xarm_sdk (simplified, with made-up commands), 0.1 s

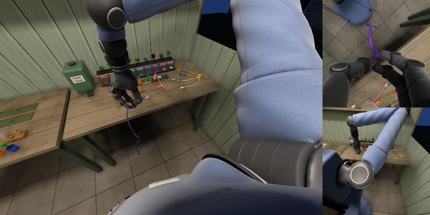R 515 -44 1086, 0 0 -100, 71 70 0, 0, tips 0 -12 176, 15 16 179, -15 2 174. Base. Camera 128 -35 1467, 61 -26 -75, -40 -92 0
arm.set_servo_cartesian([515.4, -44.4, 1085.8, -179.9, -0.2, 134.7])
arm.set_gripper_position(0)
arm.move_thumb(0.0, -12.2, 176.1)
arm.move_index(15.2, 15.9, 178.6)
arm.move_middle(-15.2, 2.1, 173.6)
base.move(0.0, 0.0, 0.0)

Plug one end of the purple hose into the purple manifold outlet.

arm.set_servo_cartesian([514.9, -43.9, 1107.5, -179.9, -0.2, 134.7])
arm.move_thumb(0.0, -3.0, 172.2)
arm.move_index(15.2, -2.0, 171.4)
arm.move_middle(-15.2, 2.5, 173.8)
base.move(-0.2, -0.2, 0.0)
